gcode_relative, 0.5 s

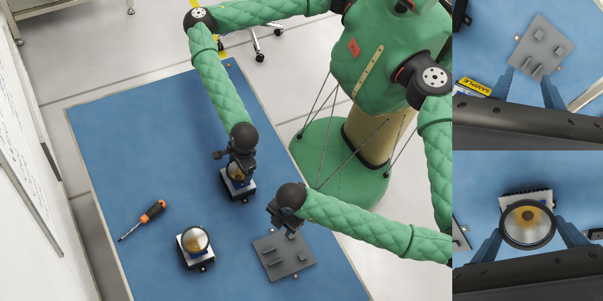R 715 129 122, 0 0 -100, 0 -100 0, 90. L 717 384 172, 0 0 -100, -28 96 0, 48. Base. Camera 1253 829 1766, -28 -41 -87, -87 49 5

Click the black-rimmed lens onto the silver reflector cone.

T1 G91 G1 X-0.8 Y0.7 Z-10.2 A0.0 B0.0 C0.0 S83.0
